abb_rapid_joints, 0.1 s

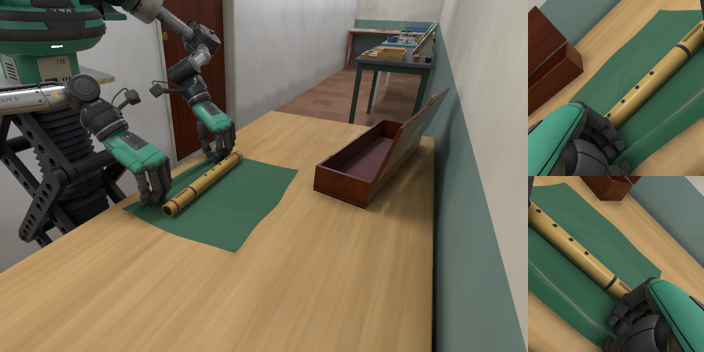R joints 38 47 -65 121 16 -70 61, 425 -98 795, 0 0 -100, 99 16 0, 10, tips 15 33 125, 21 59 126, 4 56 126, -13 57 121, -28 54 109. L joints 39 50 -67 121 17 -69 64, 424 110 795, 0 -1 -100, -99 13 0, 10, tips 15 -32 124, 21 -58 125, 4 -56 125, -12 -53 122, -28 -55 109. Torso joints 268. Base. Camera 864 -473 1134, -40 78 -48, 88 47 2
T_ROB_R: MoveAbsJ [37.8,47.0,-65.0,120.6,16.2,-70.4,60.9], vmax, fine, tool0;
T_ROB_R: g_MoveTo 9.8;
T_ROB_R: Set_thumb [14.7,32.6,124.9];
T_ROB_R: Set_index [20.7,59.3,125.8];
T_ROB_R: Set_middle [4.4,55.6,125.7];
T_ROB_R: Set_ring [-13.0,56.8,121.3];
T_ROB_R: Set_little [-28.0,54.4,109.1];
T_ROB_L: MoveAbsJ [39.0,50.0,-66.6,121.4,17.1,-68.6,64.1], vmax, fine, tool0;
T_ROB_L: g_MoveTo 10.2;
T_ROB_L: Set_thumb [14.8,-31.6,124.2];
T_ROB_L: Set_index [20.8,-57.7,125.2];
T_ROB_L: Set_middle [4.1,-55.9,124.9];
T_ROB_L: Set_ring [-12.4,-53.0,121.9];
T_ROB_L: Set_little [-28.0,-54.7,109.1];
Set_torso [267.6];
Set_base [0.0,0.0,0.0];

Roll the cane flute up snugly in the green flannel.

T_ROB_R: MoveAbsJ [37.7,46.9,-65.2,120.1,16.1,-70.1,60.9], vmax, fine, tool0;
T_ROB_R: g_MoveTo 0.0;
T_ROB_R: Set_thumb [14.7,39.8,124.3];
T_ROB_R: Set_index [20.7,52.9,125.3];
T_ROB_R: Set_middle [4.4,50.1,125.2];
T_ROB_R: Set_ring [-13.0,52.3,121.3];
T_ROB_R: Set_little [-27.5,49.4,109.0];
T_ROB_L: MoveAbsJ [38.9,49.8,-66.8,120.8,17.0,-68.3,64.0], vmax, fine, tool0;
T_ROB_L: g_MoveTo 0.0;
T_ROB_L: Set_thumb [14.8,-36.5,124.2];
T_ROB_L: Set_index [20.8,-53.7,125.2];
T_ROB_L: Set_middle [4.1,-51.9,124.9];
T_ROB_L: Set_ring [-12.4,-47.5,121.9];
T_ROB_L: Set_little [-27.5,-49.7,109.1];
